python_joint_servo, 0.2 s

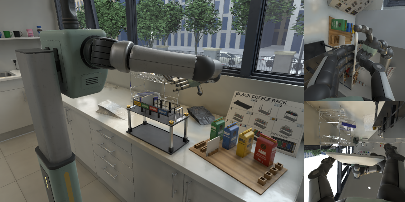R joints 75 56 -85 81 -34 48 -46, 636 -180 353, 14 92 -35, -99 10 -13, 89, tips 0 -58 145, 23 79 145, 0 49 146, -23 78 145. L joints 92 22 -104 80 -17 28 -102, 630 -139 378, 3 -88 -47, 1 -47 88, 0, tips 0 11 145, 23 -7 146, 0 -6 147, -23 -6 146. Torso joints 870. Base. Camera -325 -874 661, 66 67 -34, 71 -71 -2
right.servo_j([1.317, 0.985, -1.476, 1.405, -0.594, 0.842, -0.803])
right.gripper.move(0.089)
right.move_thumb(0.000, -0.058, 0.145)
right.move_index(0.023, 0.079, 0.145)
right.move_middle(0.000, 0.049, 0.146)
right.move_ring(-0.023, 0.078, 0.145)
left.servo_j([1.605, 0.384, -1.818, 1.393, -0.290, 0.489, -1.775])
left.gripper.move(0.000)
left.move_thumb(0.000, 0.011, 0.145)
left.move_index(0.023, -0.007, 0.146)
left.move_middle(0.000, -0.006, 0.147)
left.move_ring(-0.023, -0.006, 0.146)
torso.move(0.870)
base.move(0.000, 0.000, 0.000)

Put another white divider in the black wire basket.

right.gripper.move(0.091)
right.move_thumb(0.000, -0.059, 0.145)
right.move_middle(0.000, 0.050, 0.146)
left.move_thumb(0.000, -0.001, 0.139)
left.move_index(0.023, -0.002, 0.144)
left.move_middle(0.000, 0.002, 0.144)
left.move_ring(-0.023, 0.000, 0.143)
